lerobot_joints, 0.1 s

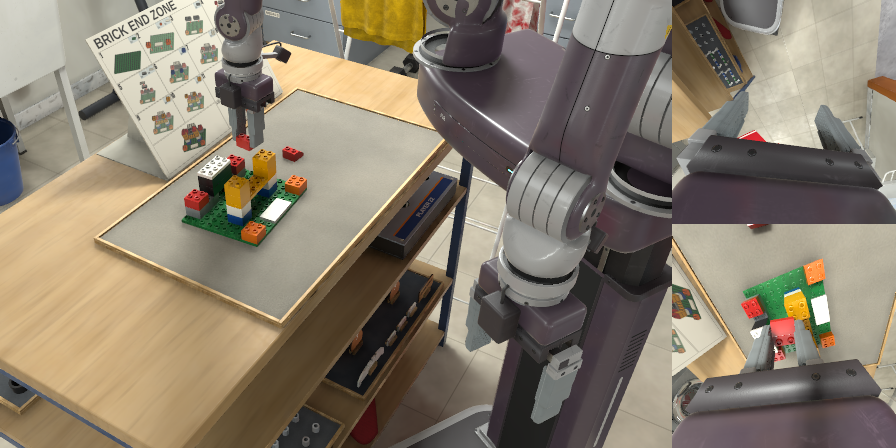R joints 49 46 17 106 1 12 -76, 296 -460 138, 0 0 -100, -44 90 0, 30. L joints 17 9 29 124 0 18 -17, 317 265 259, 0 0 -100, 0 100 0, 94. Torso joints 903. Base. Camera 713 592 832, -39 -68 -62, -87 49 1
{"right_j1.pos": 49.2, "right_j2.pos": 45.6, "right_j3.pos": 17.3, "right_j4.pos": 105.5, "right_j5.pos": 1.2, "right_j6.pos": 11.5, "right_j7.pos": -76.2, "right_grip.pos": 32, "left_j1.pos": 16.7, "left_j2.pos": 9.2, "left_j3.pos": 28.7, "left_j4.pos": 123.9, "left_j5.pos": -0.1, "left_j6.pos": 18.3, "left_j7.pos": -16.6, "left_grip.pos": 100, "t1.pos": 903.4, "forward.pos": 0.0, "left.pos": 0.0, "turn_left.pos": 0.0}

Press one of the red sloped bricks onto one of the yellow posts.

{"right_j1.pos": 50.5, "right_j2.pos": 44.0, "right_j3.pos": 19.5, "right_j4.pos": 108.9, "right_j5.pos": 1.7, "right_j6.pos": 7.7, "right_j7.pos": -86.0, "right_grip.pos": 22, "left_j1.pos": 16.6, "left_j2.pos": 9.2, "left_j3.pos": 28.6, "left_j4.pos": 123.9, "left_j5.pos": 0.0, "left_j6.pos": 18.3, "left_j7.pos": -16.6, "left_grip.pos": 100, "t1.pos": 903.3, "forward.pos": 0.0, "left.pos": 0.0, "turn_left.pos": 0.0}
